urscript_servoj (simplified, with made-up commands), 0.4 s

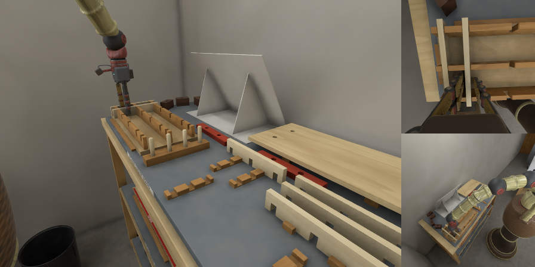R joints -66 58 25 51 -1 46 50, 335 689 67, 1 0 -100, 29 -96 0, 26. Torso joints 411. Base. Camera 432 -278 321, 21 90 -38, 97 -24 -3
servoj([-1.1573, 1.0171, 0.4335, 0.8831, -0.0108, 0.7976, 0.8699])
rq_move(204)
set_torso([0.411])
set_base([0.000, 0.000, 0.0000])

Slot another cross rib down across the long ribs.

servoj([-1.1518, 0.9460, 0.4412, 0.9294, -0.0117, 0.8117, 0.8781])
